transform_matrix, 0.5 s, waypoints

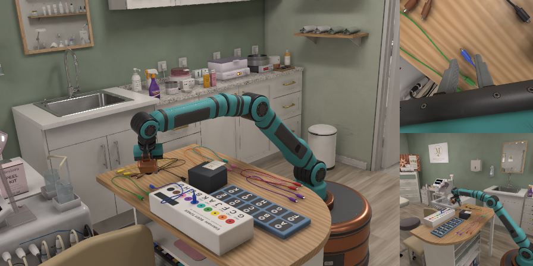R 960 -194 81, -20 -21 -96, -74 67 0, 28. Base. Camera 1858 1048 740, -65 -69 -32, -71 70 -6
matrix: -0.640 -0.743 -0.197 0.960 -0.711 0.670 -0.214 -0.194 0.291 0.002 -0.957 0.081; gripper: 0.028
base: 0.000 0.000 0.000

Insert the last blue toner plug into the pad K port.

matrix: -0.538 -0.764 -0.356 0.962 -0.640 0.645 -0.418 -0.190 0.549 0.003 -0.836 0.016
